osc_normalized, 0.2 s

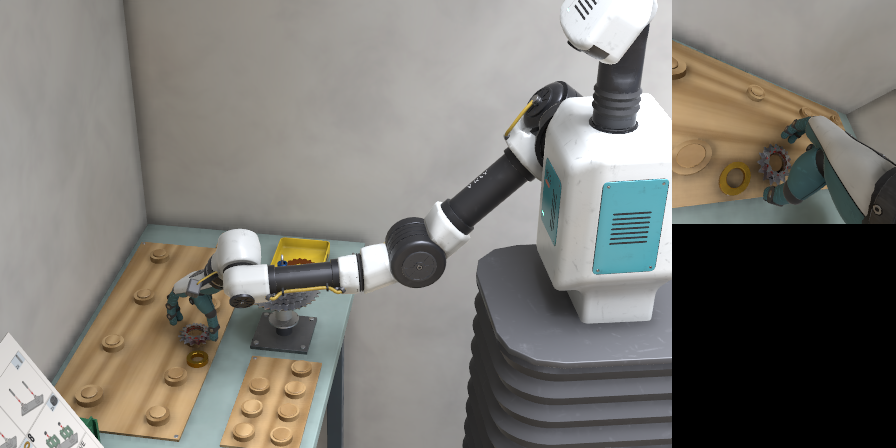R 645 -282 35, 1 0 -100, 78 -63 1, 78, tips 15 1 124, 24 93 125, 6 93 125, -10 40 66, -22 39 59. Base. Camera 495 1291 1208, -6 -85 -52, -100 7 0

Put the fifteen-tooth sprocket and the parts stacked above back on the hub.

[0.000, 0.000, -0.046, -0.012, 0.002, -0.014, -0.62, 0.000, 0.000, 0.000, 0.000, 0.000, 0.000, 0.000, 0.000, 0.000, 0.000, 0.000, 0.000, 0.000, 0.000, 0.000, 0.000, 0.000, 0.000]
